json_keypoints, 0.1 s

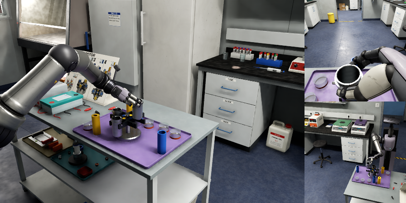R 609 -224 193, 70 -29 -65, -38 -92 0, 40, tips 13 11 104, 20 63 105, 5 63 105, -8 36 47. Base. Camera -168 -946 627, 72 59 -38, 63 -77 0
{"arm": {"points": [524.7, -189.2, 270.8, 620.2, -196.5, 192.6, 597.0, -252.1, 192.7], "thumb": [12.9, 10.6, 104.5], "index": [19.9, 63.3, 105.3], "middle": [4.9, 63.5, 105.3], "ring": [-8.3, 35.8, 47.1]}, "base": [0.0, 0.0, 0.000]}

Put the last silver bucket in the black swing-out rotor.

{"arm": {"points": [524.5, -189.3, 271.1, 617.1, -203.9, 192.9, 599.9, -245.0, 192.9], "thumb": [16.9, 51.6, 89.5], "index": [17.9, 42.3, 99.3], "middle": [4.9, 45.5, 98.3], "ring": [-8.3, 35.6, 47.4]}, "base": [0.0, -0.1, 0.000]}
